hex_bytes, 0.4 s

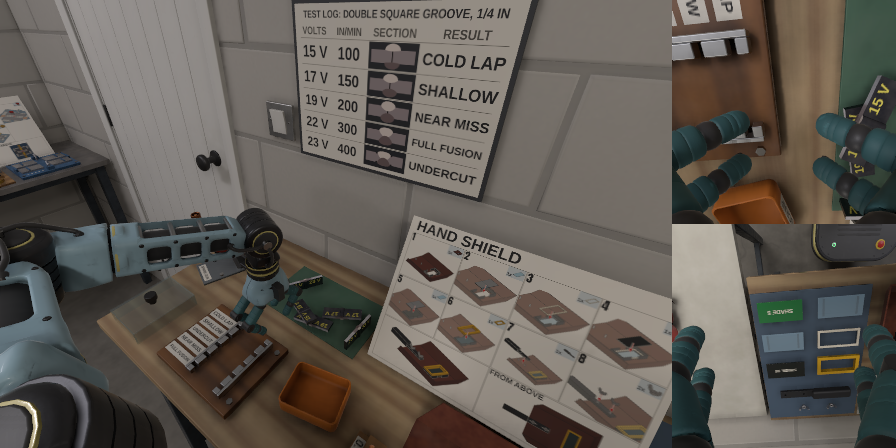R 440 295 -166, 0 100 0, -77 0 64, 112, tips 19 -66 131, 19 66 131, -19 66 131, -19 -66 131. L -138 530 452, -2 100 1, 66 1 75, 41, tips 19 27 112, 19 -30 114, -19 -32 117, -19 29 114. Base. Head 40 33. Camera 1411, 0 55 84, 100 0 0

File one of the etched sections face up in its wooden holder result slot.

7FC80280180080080000080080080080080080080080080080080080079295B8148116E197DB0B8007E47F88008247F98008207FD8007DA7F7800800800800800
